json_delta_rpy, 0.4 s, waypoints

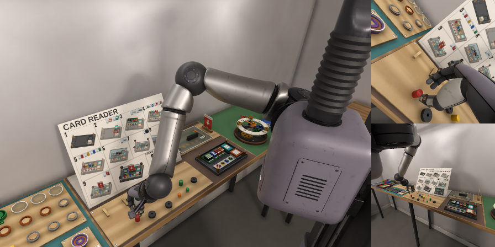R 459 -7 49, 0 0 -100, 87 -49 0, 21, tips 13 23 105, 20 56 106, 5 56 106, -8 34 56. Base. Camera 170 487 724, 25 -82 -52, -94 -32 6

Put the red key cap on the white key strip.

{"arm": {"position": {"x": -0.9, "y": -0.4, "z": -29.5}, "rotation": {"roll": 0.0, "pitch": 0.0, "yaw": 0.5}, "thumb": {"thumb_x": 0.2, "thumb_y": 0.0, "thumb_z": 0.0}, "index": {"index_x": -0.3, "index_y": 0.1, "index_z": -0.7}, "middle": {"middle_x": 0.0, "middle_y": 0.2, "middle_z": 0.1}, "ring": {"ring_x": 0.0, "ring_y": 0.0, "ring_z": 0.3}}, "base": {"forward": -0.1, "left": -0.1, "turn_left": 0.0}}
